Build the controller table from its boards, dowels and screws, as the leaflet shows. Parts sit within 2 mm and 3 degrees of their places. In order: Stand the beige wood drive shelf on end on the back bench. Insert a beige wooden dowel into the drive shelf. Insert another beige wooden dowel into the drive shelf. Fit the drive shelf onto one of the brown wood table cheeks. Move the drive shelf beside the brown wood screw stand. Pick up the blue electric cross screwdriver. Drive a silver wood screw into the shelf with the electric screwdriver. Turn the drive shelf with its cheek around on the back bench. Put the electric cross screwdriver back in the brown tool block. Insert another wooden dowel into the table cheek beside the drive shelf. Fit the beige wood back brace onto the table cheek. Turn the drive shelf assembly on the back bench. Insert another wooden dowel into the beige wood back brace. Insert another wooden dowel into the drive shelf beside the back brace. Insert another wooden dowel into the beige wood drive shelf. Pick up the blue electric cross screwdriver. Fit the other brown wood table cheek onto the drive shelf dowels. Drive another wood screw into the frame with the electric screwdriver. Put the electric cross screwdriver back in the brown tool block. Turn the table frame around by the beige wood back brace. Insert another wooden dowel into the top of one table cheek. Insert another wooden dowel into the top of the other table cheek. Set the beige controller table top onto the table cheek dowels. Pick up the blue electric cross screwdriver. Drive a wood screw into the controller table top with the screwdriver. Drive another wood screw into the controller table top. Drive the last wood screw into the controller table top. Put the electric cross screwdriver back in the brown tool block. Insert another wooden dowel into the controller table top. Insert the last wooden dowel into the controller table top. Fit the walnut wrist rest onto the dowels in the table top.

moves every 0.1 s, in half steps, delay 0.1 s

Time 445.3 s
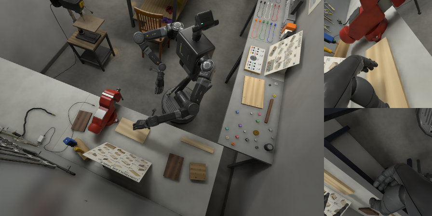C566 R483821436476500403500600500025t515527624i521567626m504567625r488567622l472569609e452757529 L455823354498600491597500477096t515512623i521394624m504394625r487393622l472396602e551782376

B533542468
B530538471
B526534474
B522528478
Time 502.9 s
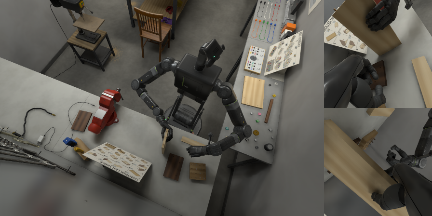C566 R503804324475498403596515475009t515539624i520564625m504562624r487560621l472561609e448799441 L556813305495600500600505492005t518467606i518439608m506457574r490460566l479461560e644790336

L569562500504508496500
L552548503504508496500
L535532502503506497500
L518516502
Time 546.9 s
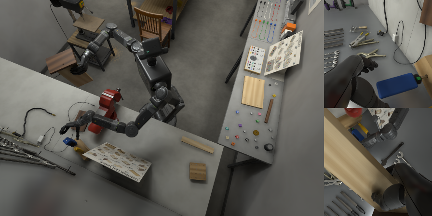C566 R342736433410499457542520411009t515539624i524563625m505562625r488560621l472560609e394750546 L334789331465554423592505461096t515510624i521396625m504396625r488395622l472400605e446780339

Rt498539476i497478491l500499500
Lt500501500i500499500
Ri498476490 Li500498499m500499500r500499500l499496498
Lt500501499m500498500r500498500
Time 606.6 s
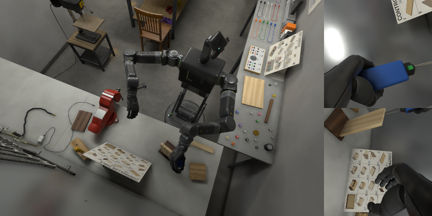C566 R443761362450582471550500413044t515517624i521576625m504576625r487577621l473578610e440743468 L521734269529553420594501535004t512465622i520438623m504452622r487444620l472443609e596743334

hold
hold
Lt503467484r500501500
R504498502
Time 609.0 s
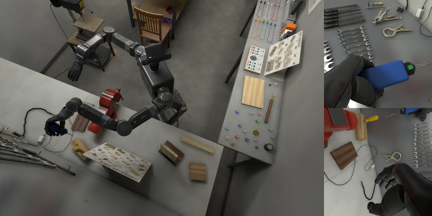C566 R334762440443582506489500401044t515517624i521576625m504576625r487577621l473578610e394743528 L341734320481552417598501478004t513464622i521438623m505452622r487444620l472443609e440742330

hold
hold
hold
hold
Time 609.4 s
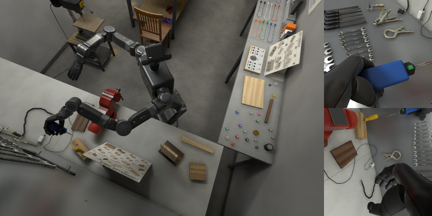C566 R335761440442582506489500401044t515517624i521576625m504576625r487577621l473578610e394743528 L342734320480552417597502478004t513465622i521438623m505452622r487444620l472443609e439742330

hold
hold
R507494499500500500500
hold
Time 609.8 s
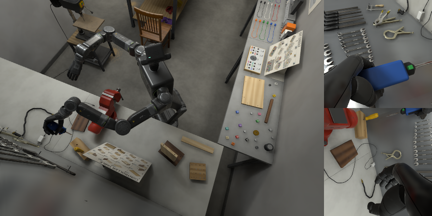C566 R333762441443582506489500401044t515517624i521576625m504576625r487577621l473578610e394743528 L340734321480552417597501478004t513465622i521438623m505452622r487444620l472443609e438742331

R504496499
L501500499
L494512497501502501500
L487528495500502503500
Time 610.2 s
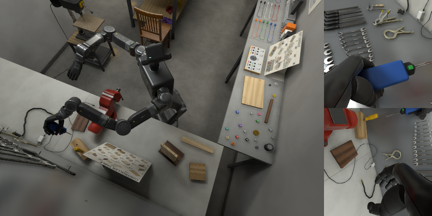C566 R334761440443582506489500401044t515517624i521576625m504576625r487577621l473578610e394743528 L340734321480552417597501478004t513465622i521438623m505452622r487444620l472443609e438742331

L480554491500502503500
L476576489
L473590489
L470594492
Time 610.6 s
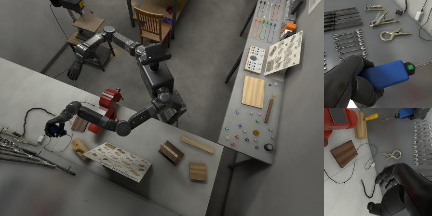C566 R334761441443582506489500401044t515517624i521576625m504576625r487577621l473578610e394743528 L336745319479552417597503477004t513465622i521438623m505452622r487444620l472443609e438748331

L472596494
L476596495501502499500
L480594494
L486582494
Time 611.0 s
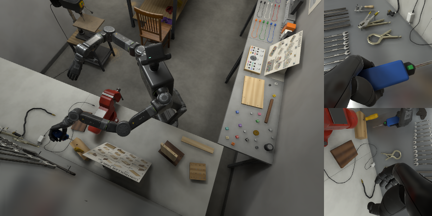C566 R334761440443582506489500401044t515517624i521576625m504576625r487577621l473578610e394743528 L329766317479552417597502476004t513465622i521438623m505452622r487444620l472443609e437758334

L493564496
L499542499e497512506
L503518500
L504504499
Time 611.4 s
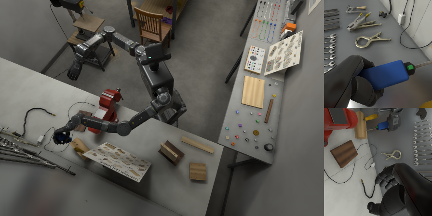C566 R334761440443582506489500401044t515517624i521576625m504576625r487577621l473578610e394743528 L326781317478552418597502476004t513465622i521438623m505452622r487444620l472443609e436764336

hold
L504496499501500499500
hold
hold
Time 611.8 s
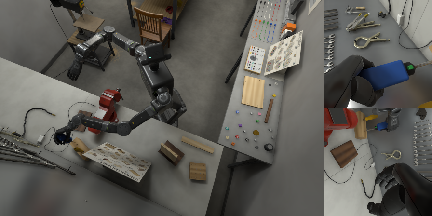C566 R334761441443582506489500401044t515517624i521576625m504576625r487577621l473578610e394743528 L326782317479553418597502476004t513465622i521438623m505452622r487444620l472443609e436764336

L503498497
L503502494
L506504492499500501500
L506506492
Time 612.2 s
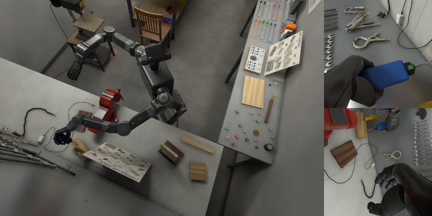C566 R334761441443582506489500401044t515517624i521576625m504576625r487577621l473578610e394743528 L326782316479553418597502476004t513465622i521438623m505452622r487444620l472443609e436764336

L506504492500500503500
L504506493
L504508496
L504516499
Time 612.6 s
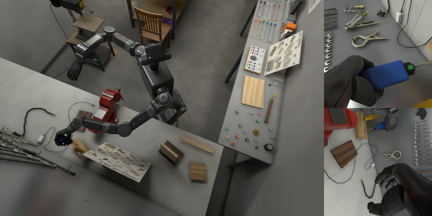C566 R334761440443582506489500401044t515517624i521576625m504576625r487577621l473578610e394743528 L327784314478552417597503476004t513465622i521438623m505452622r487444620l472443609e437766335

L504532499
L504546499
L504552499
L503550500
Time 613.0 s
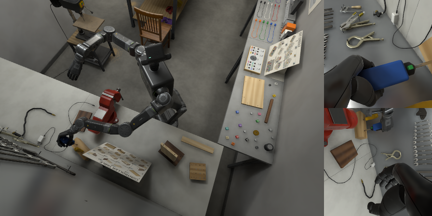C566 R334761440443582506489500401044t515517624i521576625m504576625r487577621l473578610e394743528 L327792314478552417597503476004t513465622i521438623m505452622r487444620l472443609e438769335

L504538499
L504524502
hold
L504500499
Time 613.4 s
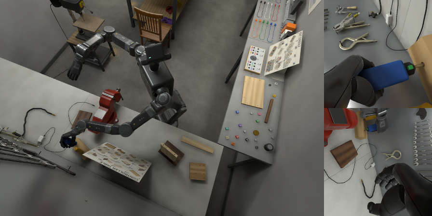C566 R334761440443582506489500401044t515517624i521576625m504576625r487577621l473578610e394743528 L327800314478552417597503476004t513465622i521438623m505452622r487444620l472443609e438773337

L504496499
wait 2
Lm500506497
L503496500500500500500t501475490i500512497m500504498
Lt500491497i500504499m500501499r500501500
Lt500501500i500499500m500499500r500499500
L504496499m500498501r500498500l500498500
Lt499500500i500499500m500498501r500497500l500497500
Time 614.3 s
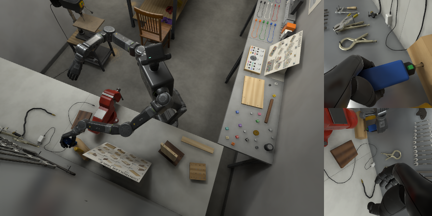C566 R334761441443582506489500401044t515517624i521576625m504576625r487577621l473578610e394743528 L327800314478551417597503476008t514467622i521436624m505452622r487443620l472443609e438774337

Lt499500499i500499500m500497500r500497500l500496500
Lt499504500i500494501m500491501r500493500l500493500
Lt501513501i500485501m500481502r500488501l499485500
Lt502521502i500479501m500477503r500482501l500481500
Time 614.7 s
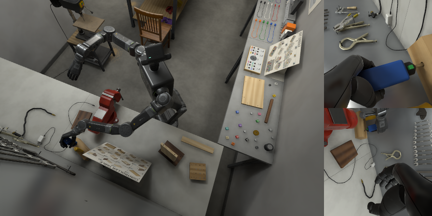C566 R334761441443582506489500401044t515517624i521576625m504576625r487577621l473578610e394743528 L327800314478551417597503476014t513469622i521433624m505447622r487439620l472438609e438773337

Lt502520502i500480501m500477502r501485502l499480500
Lt501514500i500487500m499481500r500484501l501487500
Lt500506500i500495500m499488500
Li500501500
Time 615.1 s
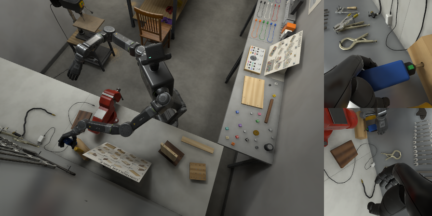C566 R334761441443582506489500401044t515517624i521576625m504576625r487577621l473578610e394743528 L327800314478552417597503476062t515491624i521409626m504419625r488418622l471414610e438773337

Li500503500l500498499
L504496502i500504500
L508488514i500503500
L512478533l500499500
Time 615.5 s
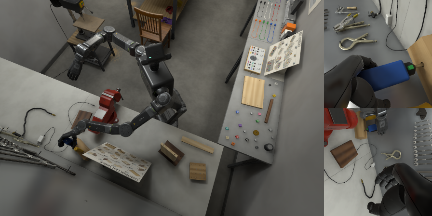C566 R334761440443582506489500401044t515517624i521576625m504576625r487577621l473578610e394743528 L327800314478552417597503476066t515494624i521411625m504413625r487413622l472411609e438773337

L518464554
L522454567
L525444567503498500500
L527436560508498500500e492478500
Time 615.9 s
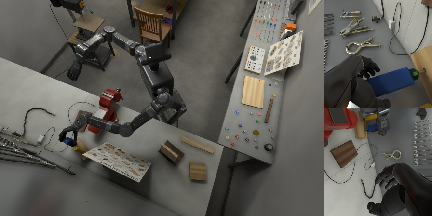C566 R334761440443582506489500401044t515517624i521576625m504576625r487577621l473578610e394743528 L330794325478552417597503476066t515494624i521412626m504413625r487413622l472410609e439773336

L533420538518494502500e496468490
L544412511527488502500e502466482
L563416490531480504500
L581430481530474502500
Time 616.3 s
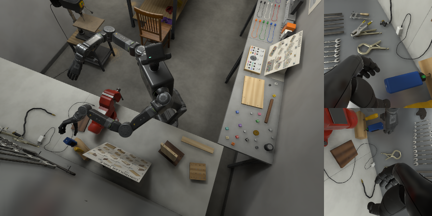C566 R334761441443582506489500401044t515517624i521576625m504576625r487577621l473578610e394743528 L336779334480560423598507480066t515494624i521412626m504413625r487413622l472410609e439768334

L587444478525470504500
L584456481523468503500
L574466482523466503500
L564472483521466505500
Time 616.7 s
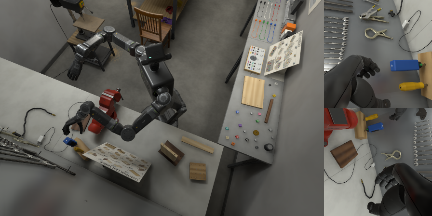C566 R334761440443582506489500401044t515517624i521576625m504576625r487577621l473578610e394743528 L353767331492574433599512501066t515494624i521412626m504413625r487413622l472410609e443766328

L558476483518466505500
L553478483518464505500
L547478486518464505500
L540480487518466508500
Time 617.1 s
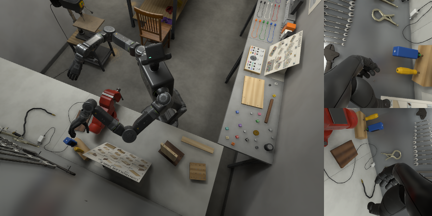C566 R334761441443582506489500401044t515517624i521576625m504576625r487577621l473578610e394743528 L366763328504583444595514527066t515494624i521412626m504413625r487413622l472410609e444766326

L533482488517466506500e496486501
L529486489517466506500e509450478
L526486489515466507500e524414458
L527486485515464507500e529402458
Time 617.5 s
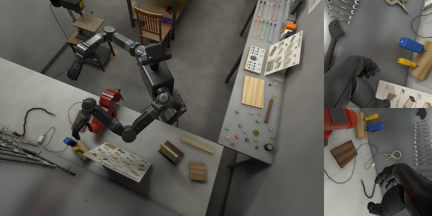C566 R334761441443582506489500401044t515517624i521576625m504576625r487577621l473578610e394743528 L373760327512589457585513551066t515494624i521412626m504413625r487413622l472410609e444761325

Re500500500 L527486485517464509500e528412471
L527486488517466509500e523426481
L523488489515470507500e517444489
L517490492511476506500e517458492
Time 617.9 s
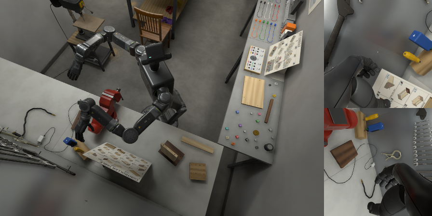C566 R334761440443582506489500401044t515517624i521576625m504576625r487577621l473578610e394742528 L378757325516594470568511572066t515494624i521412626m504413625r487413622l472410609e450743318

L513494496507486504500e510476496
L506492500
hold
hold
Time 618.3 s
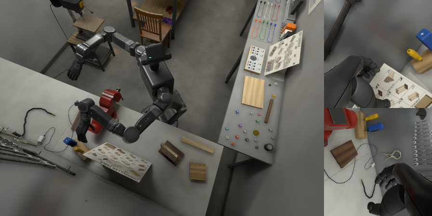C566 R334761440443582506489500401044t515517624i521576625m504576625r487577621l473578610e394743528 L380756324516596477559509580066t515494624i521412626m504413625r487413622l472410609e452737316

hold
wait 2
B497503503
B490508510
B483513517
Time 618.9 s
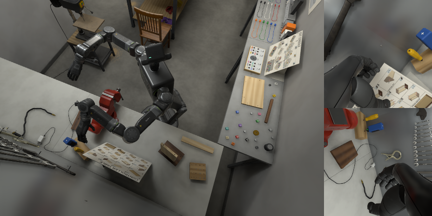C566 R334762439443582506489500401044t515517624i521576625m504576625r487577621l473578610e394743528 L381757323516596477559509580066t515494624i521412626m504413625r487413622l472410609e453737316

B476518523
B470523529
B464528535
B459532540
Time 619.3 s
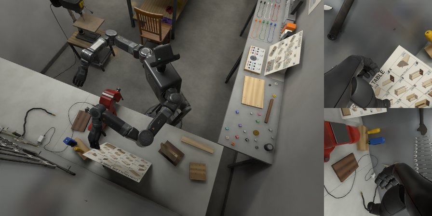C566 R349761424443582502497500400044t515517624i521576625m504576625r487577621l473578610e400743518 L405756312517596479553509585066t515494624i521412626m504413625r487413622l472410609e474737311

B454535545
B450537548
B447539551
B445541553
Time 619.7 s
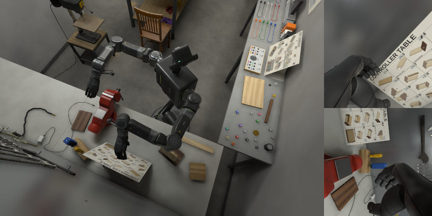C566 R376761400443582494511500401044t515517624i521576625m504576625r487577621l473578610e413743501 L446757297520596481541509591066t515494624i521412626m504413625r487413622l472410609e513737306

B444542554
B444541553
B444541553
B446540552
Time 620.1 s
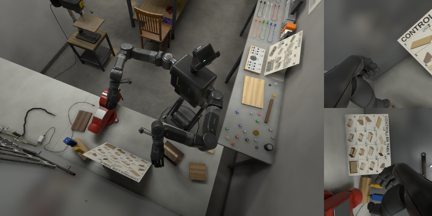C566 R413761377445582485527500404044t515517624i521576625m504576625r487577621l473578610e432743483 L499756286523596485525509596066t515494624i521412626m504413625r487413622l472410609e562737306

B450537549
B453535546
B457532541
B462529537
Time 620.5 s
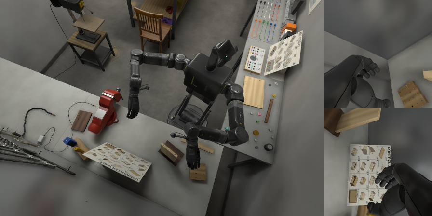C566 R448761361447582477541500409044t515517624i521576625m504576625r487577621l473578610e452743468 L547756284525596488511509599066t515494624i521412626m504413625r487413622l472410609e607737313

B468525532
B475520525
B482514518
B488509512
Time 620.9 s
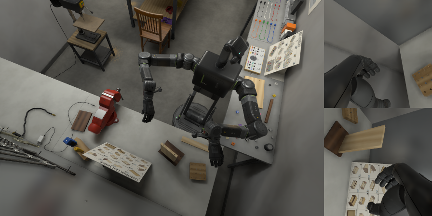C566 R471761354450582472549500413044t515517624i521576625m504576625r487577621l473578610e466743461 L576756287525596491502509600066t515494624i521412626m504413625r487413622l472410609e636737322

B495504505
hold
hold
hold
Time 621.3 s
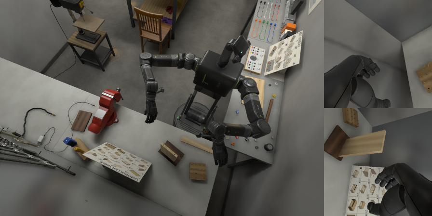C566 R473761353450582471550500413044t515517624i521576625m504576625r487577621l473578610e469743459 L580756287526596491501509600066t515494624i521412626m504413625r487413622l472410609e642737324

hold
hold
hold
hold
